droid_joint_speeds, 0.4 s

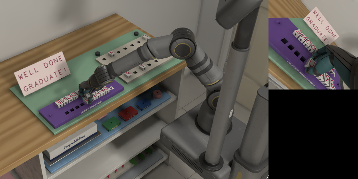R joints -40 32 6 95 -51 35 80, 478 319 43, 0 0 -100, 100 3 0, 25, tips 12 19 105, 18 57 106, 3 57 105. Torso joints 523. Base. Camera -519 987 1146, 55 -51 -66, -66 -75 3

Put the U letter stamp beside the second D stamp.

[0.07, -0.08, 0.06, -0.04, 0.10, 0.08, -0.16, 0.60, 0.000, -0.015, 0.000, 0.000, 0.016, 0.000, 0.000, 0.014, 0.001, 0.000, 0.000, 0.000, 0.000]
